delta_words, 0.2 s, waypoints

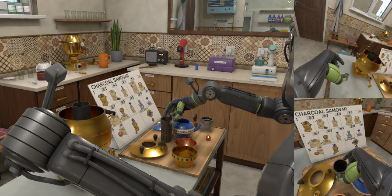R 93 410 1060, -58 77 -27, -43 -1 90, 31, tips 15 15 124, 15 77 125, 6 43 66, -10 40 59, -21 40 53. L -197 241 481, 19 58 79, 97 0 -23, 20, tips 15 -22 124, 15 -71 125, 6 -43 74, -10 -40 66, -21 -39 59. Base. Camera 1279, 0 28 96, 100 0 0

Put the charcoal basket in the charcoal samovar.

R up 21 tipright 1 close 14t502521497i502479496m500500497r500501499l500501498 L right 0 close 1t500500500i500500500m500500499r500500500l500500499 B500500500
